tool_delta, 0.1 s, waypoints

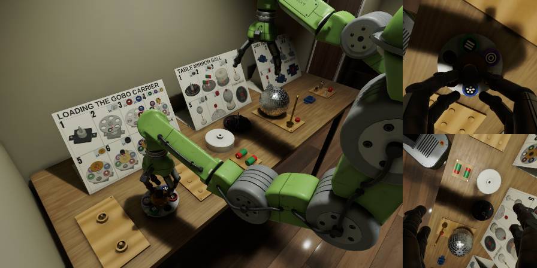R 202 330 833, -2 100 -1, -91 -1 41, 126, tips 18 -74 147, 18 74 147, -18 74 147, -18 -74 147. L -118 622 523, 1 100 0, -94 1 35, 32, tips 18 24 147, 18 -24 147, -18 -23 146, -18 23 146. Base. Camera 699, 1 61 79, 100 -2 0

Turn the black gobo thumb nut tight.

R500500500 L502508500499500442499t500499500i500500500m500499500r500500500 B500500500
